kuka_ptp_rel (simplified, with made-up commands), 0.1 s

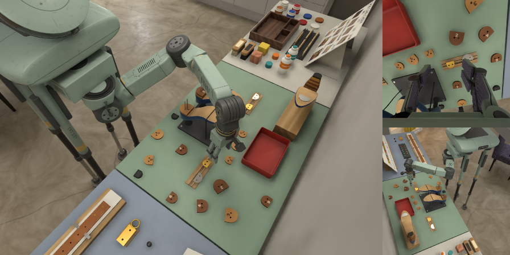R joints -68 111 80 101 67 96 -19, 690 119 961, -1 0 -100, -27 -96 0, 69. Torso joints 607. Base. Camera 857 -300 1732, -34 47 -82, 81 58 0

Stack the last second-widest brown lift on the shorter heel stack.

PTP_REL {A1 2.62, A2 -1.35, A3 2.19, A4 -0.83, A5 1.59, A6 -1.47, A7 -0.05}
